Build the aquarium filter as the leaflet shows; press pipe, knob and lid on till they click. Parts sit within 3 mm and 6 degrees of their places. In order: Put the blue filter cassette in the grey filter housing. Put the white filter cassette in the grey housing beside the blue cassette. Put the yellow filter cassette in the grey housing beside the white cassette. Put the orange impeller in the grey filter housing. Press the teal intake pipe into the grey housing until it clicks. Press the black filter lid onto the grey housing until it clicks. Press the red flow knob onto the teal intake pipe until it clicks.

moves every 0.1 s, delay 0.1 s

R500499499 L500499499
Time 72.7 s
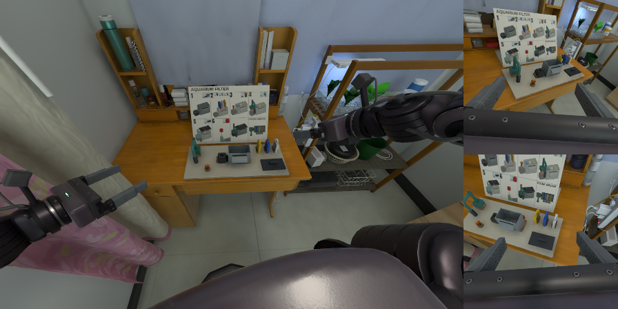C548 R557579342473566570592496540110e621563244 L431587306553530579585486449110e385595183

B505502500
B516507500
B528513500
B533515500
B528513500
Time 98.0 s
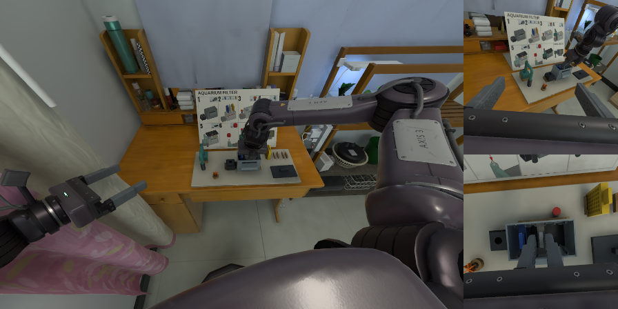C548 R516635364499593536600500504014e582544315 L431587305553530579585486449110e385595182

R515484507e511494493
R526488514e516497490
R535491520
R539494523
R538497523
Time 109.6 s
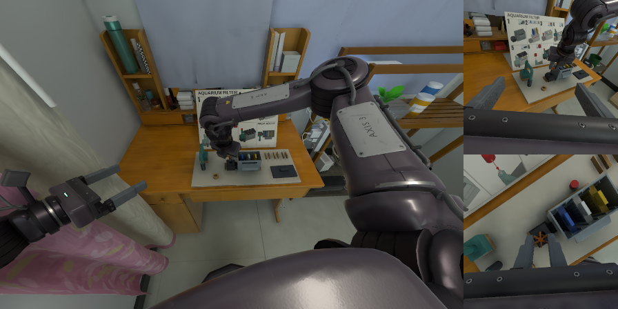C549 R495635363517593531589500454021e548540324 L431587305553530579585486449110e385595182

hold
hold
hold
R501504499501500501500
R501508499501501501500
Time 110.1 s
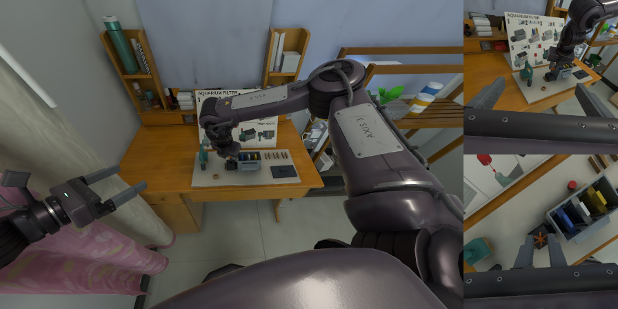C548 R495636363516593532588500453021e548540324 L431587305553530579585486449110e386595182

R501509499
R501508500
R501509500
R501510499
R501509499
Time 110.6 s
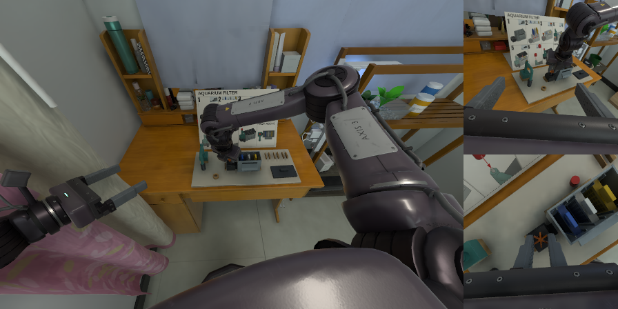C548 R495641363517593532588501453021e547544324 L431587305553530579585486449110e385595182

R501508499
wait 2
R501500500
hold
R501500500500500501507
hold
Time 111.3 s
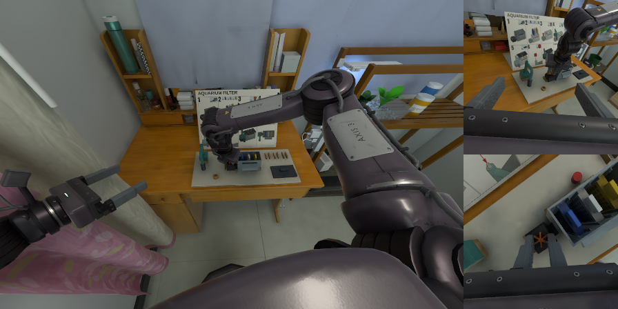C548 R495643363517593532588501453021e547545325 L431587305553530579585486449110e385595182

hold
hold
R501499499
R501493499
R500486500500499500508
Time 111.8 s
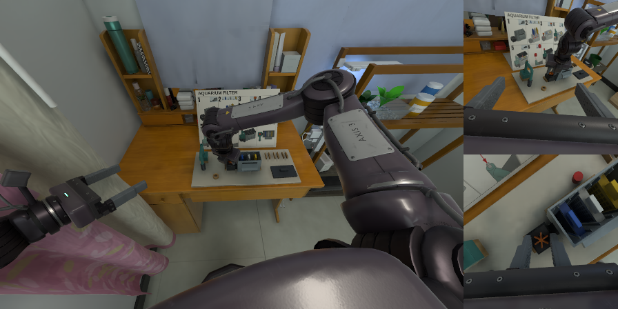C549 R495643363516593532588501453028e548544324 L431587305553530579585486449110e385595182

R493480502500495500500
R484476505501490500500
R472474509501486500500
R462474513501482499500e475488496
R458474514501481499500e471487494
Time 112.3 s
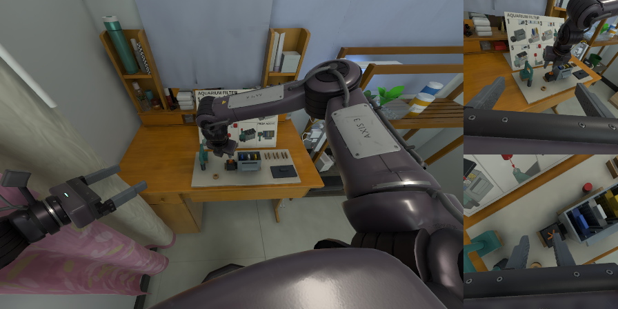C548 R485631366510593535595501469036e542538323 L431587305553530579585486449110e385595182

R458475514501482500500
R462479513501483500500
R467483511501485500500
R478492507501490500500
R488500504501494501500
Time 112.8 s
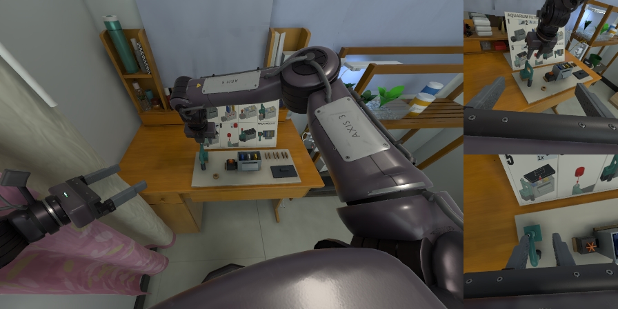C548 R465620374500593538600500500036e530535320 L431587305553530579585486449110e386595182

hold
hold
R502499499500500500500
R501499499
hold
